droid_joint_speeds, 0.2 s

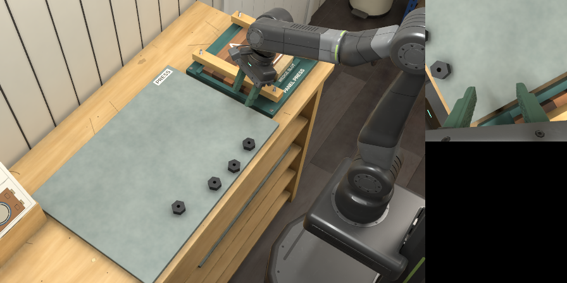R joints -5 9 95 19 67 -67, 449 41 105, 15 32 -94, 92 -40 1, 52. Torso joints 305. Base. Camera -26 854 1175, 34 -48 -81, -82 -58 0

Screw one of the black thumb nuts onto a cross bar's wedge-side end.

[-0.63, 0.00, 0.05, -0.45, 0.37, -0.99, 0.52, 0.000, 0.000, 0.000, 0.00]
